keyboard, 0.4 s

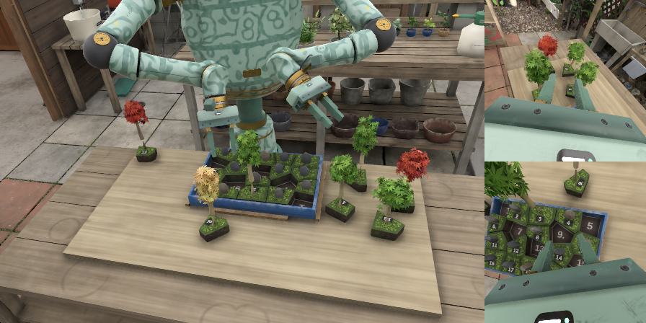R -110 645 876, 8 87 -49, -99 0 -15, 46. L 186 549 849, 57 47 -68, -76 -2 -65, 35. Base. Camera 794, -5 62 79, 100 9 0

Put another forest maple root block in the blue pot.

L> d17 f77 w27 q4
